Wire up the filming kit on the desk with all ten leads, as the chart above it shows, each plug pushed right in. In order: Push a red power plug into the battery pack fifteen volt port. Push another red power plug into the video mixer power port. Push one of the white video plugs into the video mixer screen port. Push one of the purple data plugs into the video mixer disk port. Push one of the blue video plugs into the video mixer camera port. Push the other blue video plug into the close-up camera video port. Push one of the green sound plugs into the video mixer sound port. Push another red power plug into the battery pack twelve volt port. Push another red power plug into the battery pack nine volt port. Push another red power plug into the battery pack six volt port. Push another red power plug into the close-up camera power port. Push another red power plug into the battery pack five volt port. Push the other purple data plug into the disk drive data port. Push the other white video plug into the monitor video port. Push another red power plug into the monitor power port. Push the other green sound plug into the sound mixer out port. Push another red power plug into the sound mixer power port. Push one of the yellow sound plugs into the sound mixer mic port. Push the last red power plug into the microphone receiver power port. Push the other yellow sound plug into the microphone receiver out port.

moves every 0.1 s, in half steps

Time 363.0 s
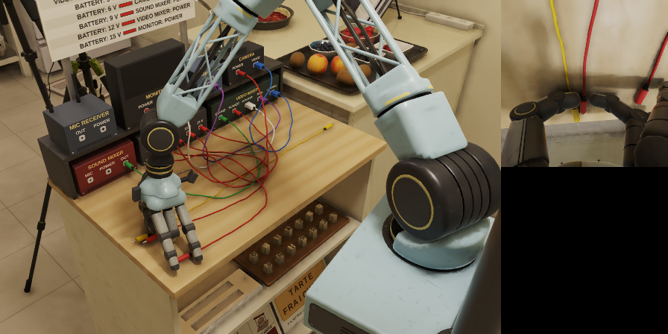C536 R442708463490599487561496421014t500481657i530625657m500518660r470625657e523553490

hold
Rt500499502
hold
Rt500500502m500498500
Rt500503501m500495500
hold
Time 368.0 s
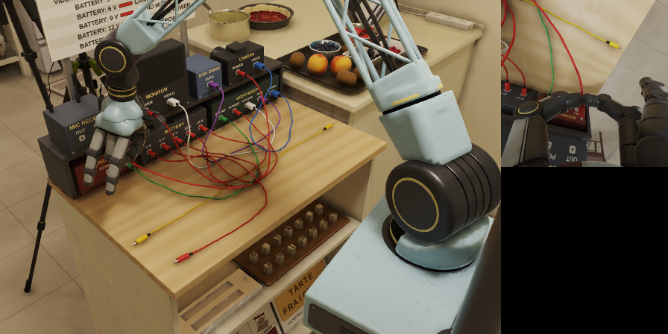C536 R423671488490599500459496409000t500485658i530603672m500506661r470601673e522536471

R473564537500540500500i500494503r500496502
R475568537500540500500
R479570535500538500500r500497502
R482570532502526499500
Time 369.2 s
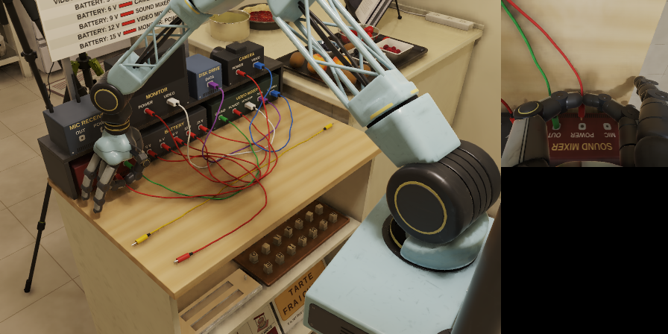C536 R414700503492600503428497431000t500485658i530595677m500506661r470593677e504555478

Rr500501500
R500500500
hold
R498500501
R494502507
R487504511
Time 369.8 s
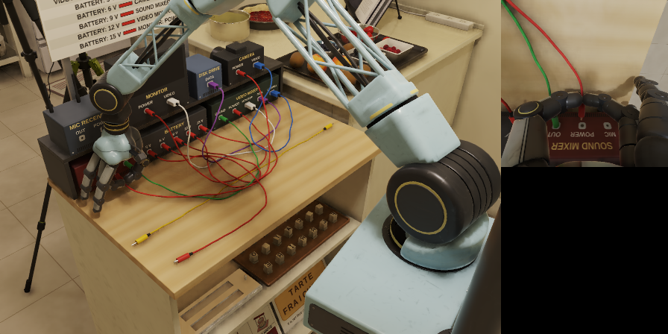C536 R413700504492600504428497431000t500485658i530594677m500506661r470595677e504556478

R482506515
R482506515
R484504514
R487504511
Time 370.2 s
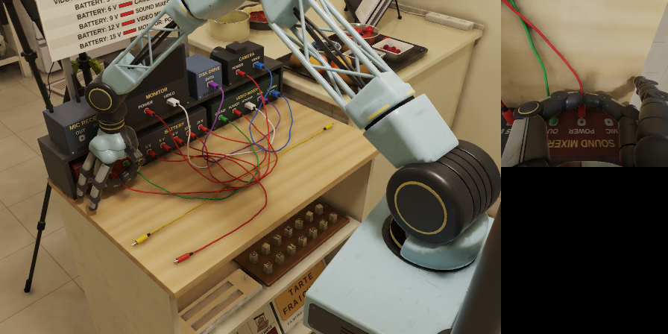C536 R409701507492600503428497431000t500485658i530594677m500506661r470595677e502559480

R489504510
R491506510
R493504509
R494502507
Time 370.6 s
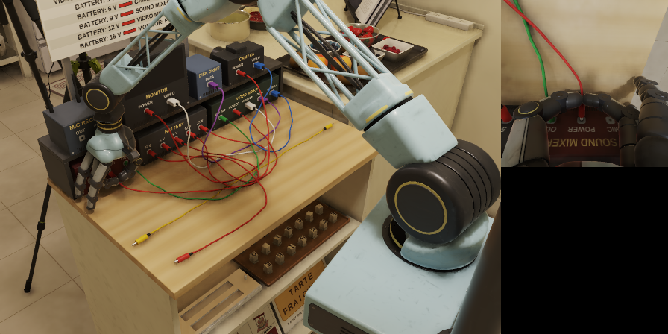C536 R408702509492600503428497431000t500485658i530594677m500506661r470595677e501562481

R497498503501500502500
R499496503503498503500
R499492503503496503500t500505497m500491495
R499490503503496503500t500506496m500490493
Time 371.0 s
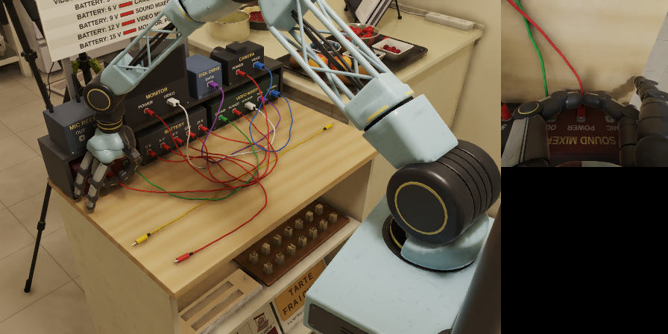C536 R407702509491599505429497430000t500485658i530594677m500506661r470595677e501561480

R498486505503496503500t500507496m500488493
R498486505503496503500t500508495m500487491
Rt500509494m500486490
R497494503t500510494m500484490
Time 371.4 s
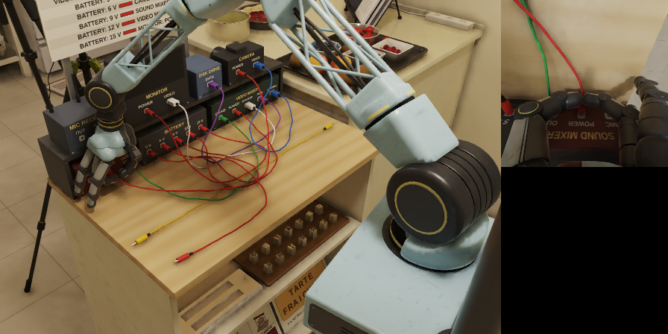C536 R407700509489599506431497428000t500485659i530594677m500506661r470595677e502560480

hold
hold
R491492505504496505500
R488488509507492506500
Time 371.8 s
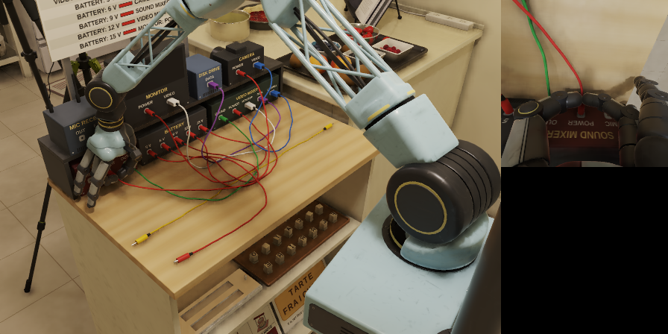C536 R407700509489599506431497427000t500484659i530594677m500506661r470595677e502559480

R486486514507492506500
R486490514504494505500
R487494511
hold
R487494511
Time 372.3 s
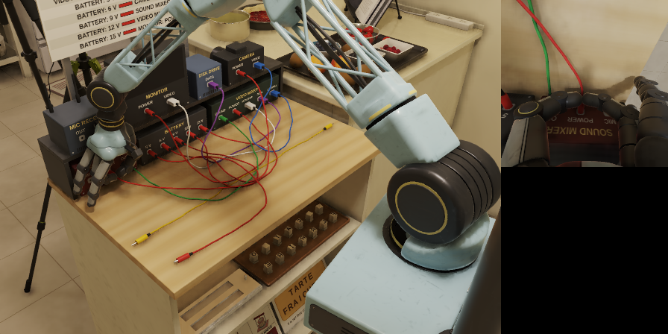C536 R407699510486599508434497425000t500484659i530594677m500506661r470595677e503559480

R488494513
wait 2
R492494507
R497494503t500511493i500501500
R499494503t500508495i500508496m500490492r500508496
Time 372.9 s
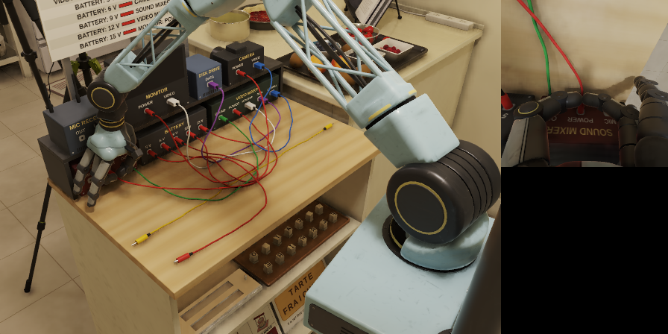C536 R407699510486599508434497425000t500484659i530595677m500506661r470595677e503558480

R496494501t500501498i500517491m500502497r500517491
R496494501t500496499i500526483m500511498r500521487
Rt500495499i500521485m500512499r500518488
Rm500510501r500515489
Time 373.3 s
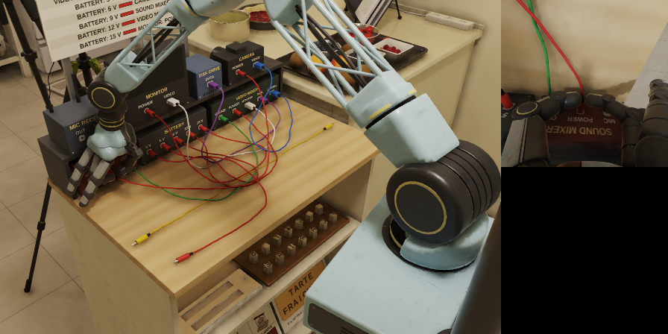C536 R407699510485599508434497425008t500482658i530619662m500514659r470615665e503558480

Rt500496500i500506495m500504501
Rt500497500r500504496
R499496503r500502498
R502490499r500503497
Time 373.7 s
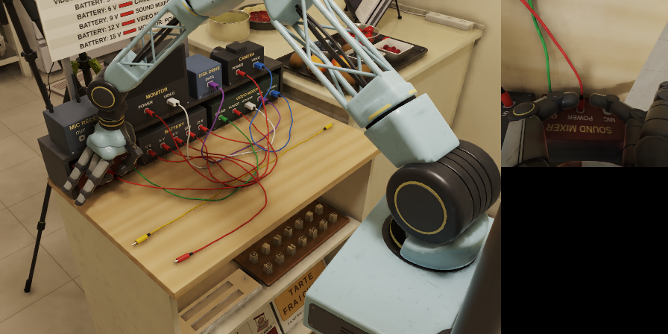C536 R406699510485599508435497424016t500479658i530625657m500518660r470621660e503558479

R504482494t500501500r500505496
R511474490
R517468483r500502498
R527452480
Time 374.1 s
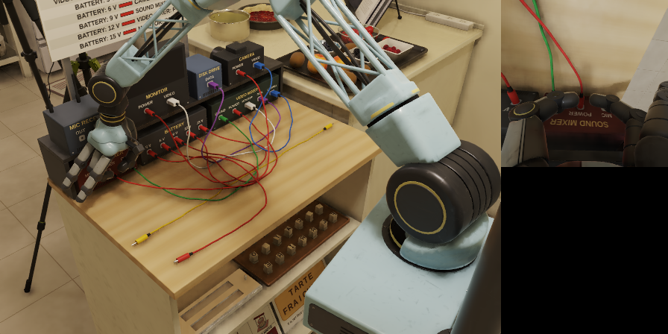C536 R408695509485599509435497424015t500479657i530625657m500518660r470625657e506553478

R537432478
R549416482
R557408488
R568410501497506499500
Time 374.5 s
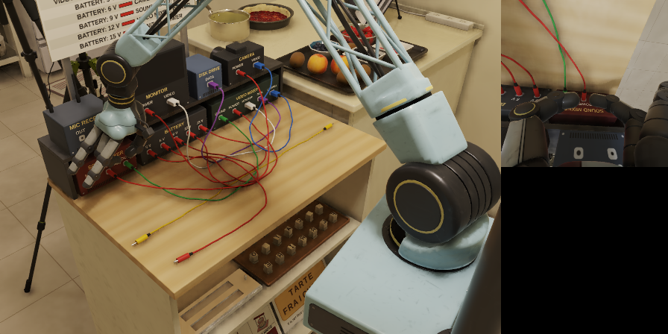C536 R416681505485598509435497424015t500480657i530625657m500518660r470625657e517540472

R579416512497512499500
R590430525497520499500
R595440533497526499500
R598454541497530499500
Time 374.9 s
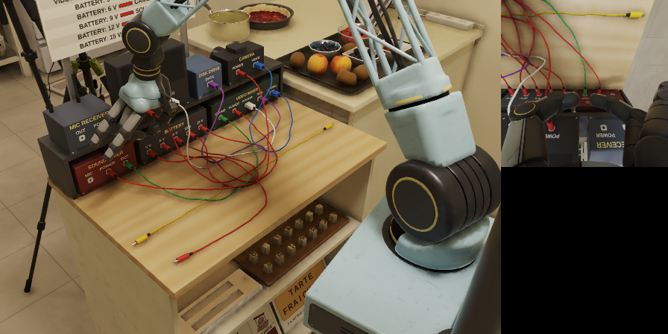C536 R432665508485598510427496431015t500480657i530625657m500518660r470625657e532527466

R602466546498532501500e561464482
R605480549498534501500e557470486
R606488551500534500500e550476486
R604496551499536498500e541482485
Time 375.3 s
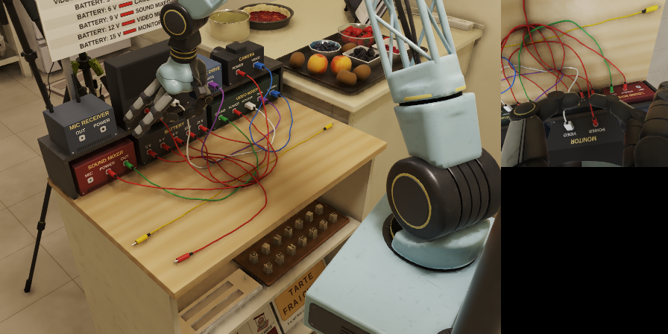C536 R456658519487598513412495452015t500480657i530625657m500518660r470625657e544521462

R603500550497536499500e536484489
R602502552498536501500
R603504554500536500500
R602504557500538500500
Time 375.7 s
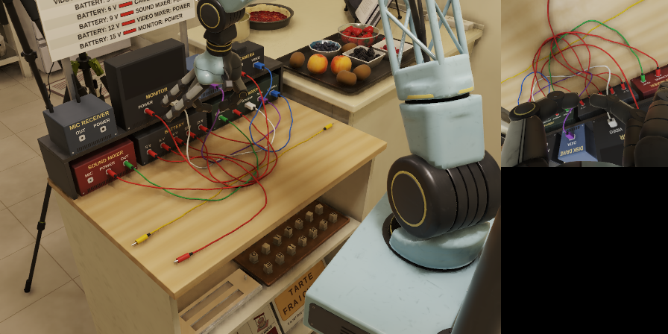C536 R477659530490598515403494476015t500480657i530625657m500518660r470625657e551518461

R601504555500538500500
R602504558500538500500
R600502559500536500500
R599502560500536500500
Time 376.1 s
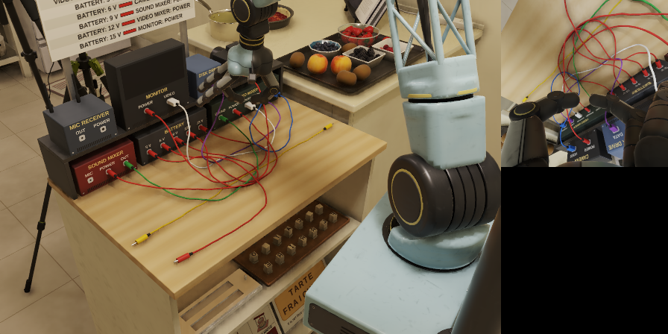C536 R495659541493598516400493500015t500480657i530625657m500518660r470625657e557517461

R599500560501538502500
R599498560501538502500
R599498560500536500500
R597498560500534500500
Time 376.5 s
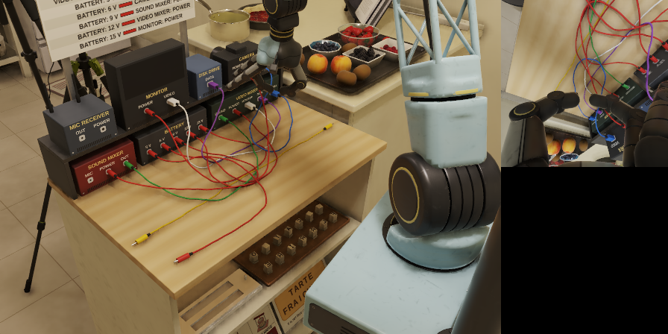C536 R517659555497598517405492529015t500480657i530625657m500518660r470625657e561518464

R597500562502534499500
R596504565502534499500
R594512566502534499500
R590526565500532500500e523528545
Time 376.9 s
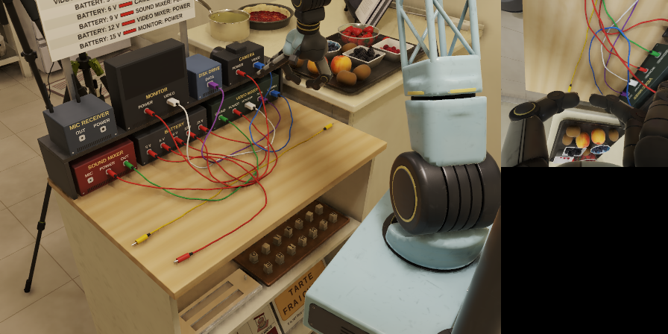C536 R535660566500598518413491549015t500480657i530625657m500518660r470625657e565521470

R587538564503530501500
R576558557503526501500
R563572549502522499500
R543580537502516499500
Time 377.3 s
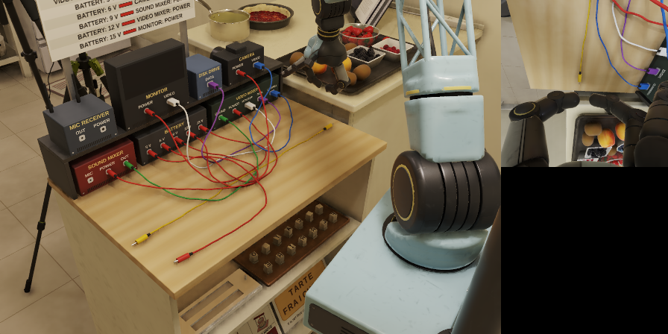C536 R553671580503598517426491567015t500480657i530625657m500518660r470625657e568529481

R527576528502512499500
R513562517
R503546509
R502528506
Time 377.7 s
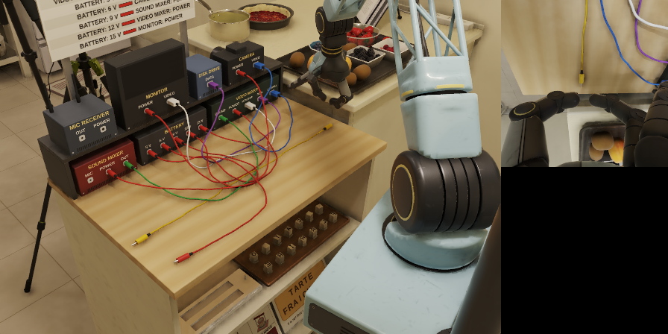C536 R557684585504598517430490571015t500480657i530625657m500518660r470625657e568536490

R501518502
R499510503
hold
hold
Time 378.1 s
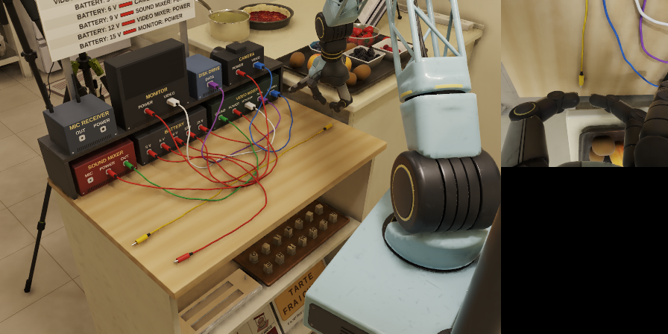C536 R557687585504598518430490571015t500480657i530625657m500518660r470625657e567538492

hold
R497512497
R495530498501500502500
R492554496503498503500
R490570497503496503500
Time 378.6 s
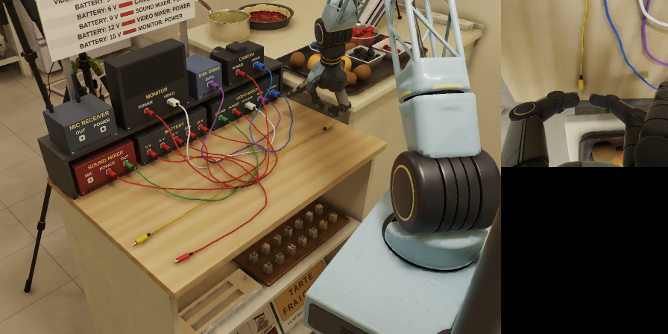C536 R556693585503598519430489570015t500480657i530625657m500518660r470625657e567540494

R492570495503496501500
R494562496
R497546497
R499534498501500502500
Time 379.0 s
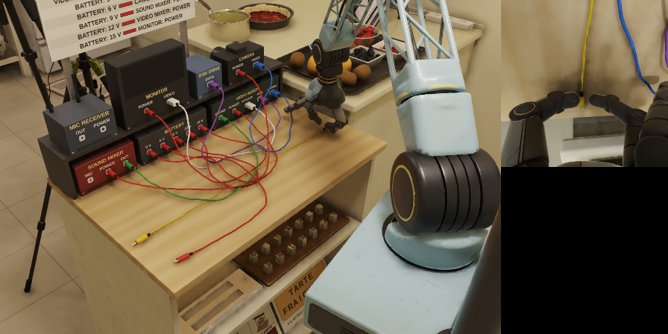C536 R555706584502598520429488569015t500480657i530625657m500518660r470625657e565547500

R500522500
R502514499
R497508499
Rt500500501
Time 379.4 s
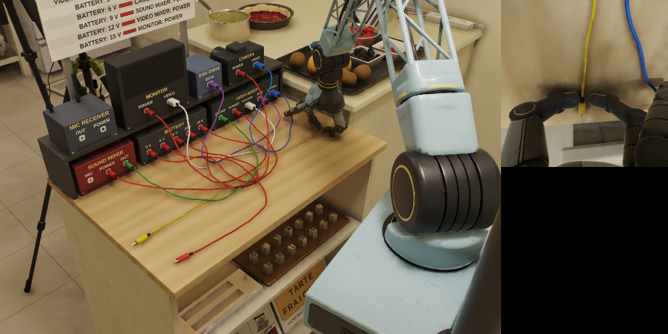C536 R555709584502598520429487569014t500480657i530625657m500518660r470625657e566549501

hold
Rt500500502
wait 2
R501504502t500499502
R501504504t500500502m500498500
R504504505t500504501m500495500
Rm500495500
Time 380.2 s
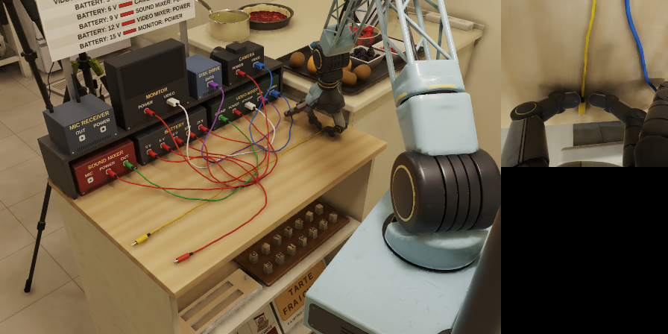C536 R555709585502598520429488569010t500482657i530625657m500516660r470625657e566549502

Rt500503501m500495500
R500502500t500503501m500495500
Rt500498501m500498500
Rt500501499i500499501m500494497r500498502
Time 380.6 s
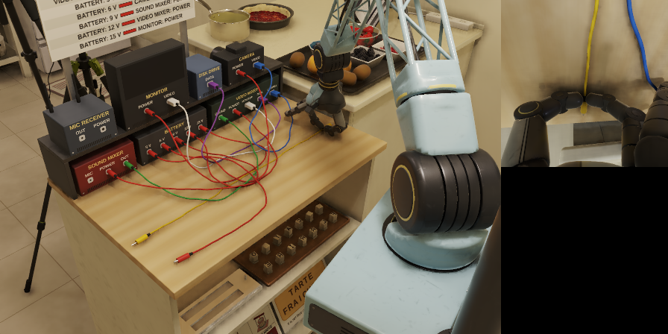C536 R555709585502598520429487569004t500485657i530625657m500512661r470625657e566549502

Rt500505497i500495504m500489493r500493506
Rt500508496i500491507m500485491
R498496501i500492506r500492506
R497486499i500492506r500492506
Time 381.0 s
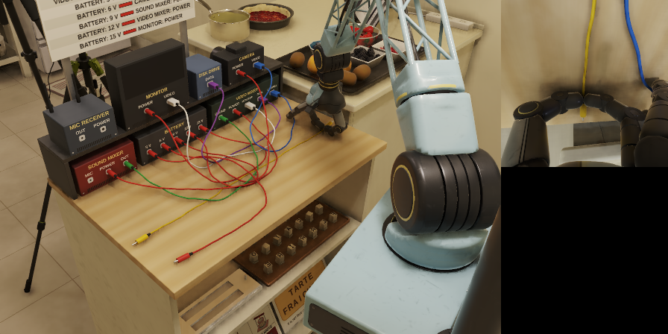C536 R555709585502598520429487569000t500486657i530617663m500508658r470618663e566549502

R497476497t500507497i500492505m500490495r500492506
R496468495t500504498i500492505m500494497r500492505
R490460491t500503499i500492505m500496498r500492505
R484452487t500503499i500492505m500495497r500492505
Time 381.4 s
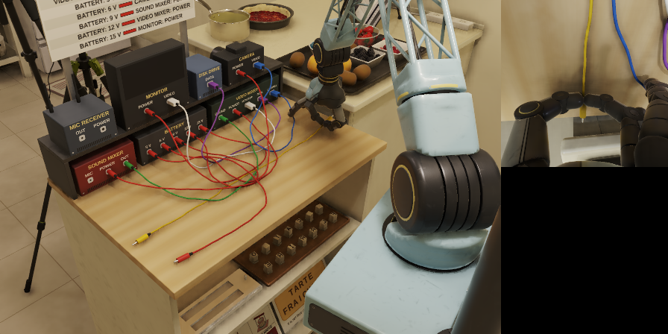C536 R554703584502598520429487569000t500487657i530608669m500508659r470607670e566545498

R484452487i500492505r500492505
R489462487i500491504r500493504
R493478492
R496486495i500495502
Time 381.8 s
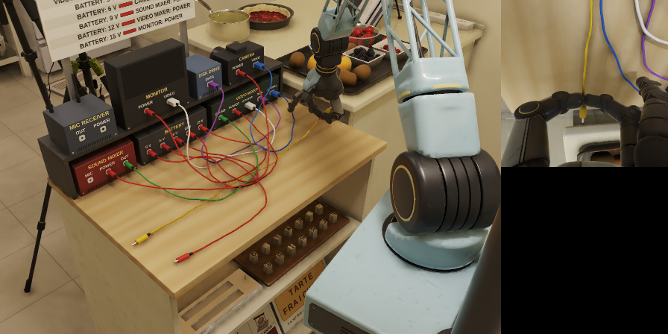C536 R552695581502598520429487569000t500487657i530597675m500508659r470599675e565540493

hold
R500498500
hold
hold
